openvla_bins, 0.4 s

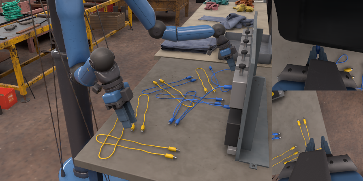R -22 103 915, 37 89 27, -45 43 -79, 24. L 532 -124 1521, 45 86 25, -38 44 -82, 13. Base. Camera 681, -4 -89 -46

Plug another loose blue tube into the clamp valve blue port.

128 128 128 128 128 128 66 128 128 128 128 127 128 76 128 128 128
